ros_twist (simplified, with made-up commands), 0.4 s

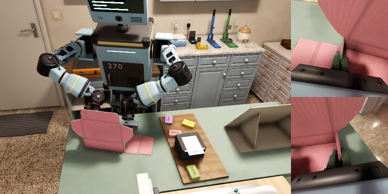R 527 -112 40, 68 -14 -72, -3 -99 17, 15. L 551 95 27, 68 0 -74, 0 -100 0, 2. Base. Camera 1316 277 870, -81 -9 -57, -12 99 2

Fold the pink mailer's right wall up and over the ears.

right_twist: {linear: {x: 0.000, y: 0.001, z: -0.012}, angular: {x: -0.01, y: 0.01, z: -0.01}}
right_gripper: {position: 0.016}
left_twist: {linear: {x: 0.000, y: 0.000, z: 0.000}, angular: {x: 0.00, y: 0.00, z: 0.00}}
left_gripper: {position: 0.003}
cmd_vel: {linear: {x: 0.000, y: 0.000}, angular: {z: 0.000}}
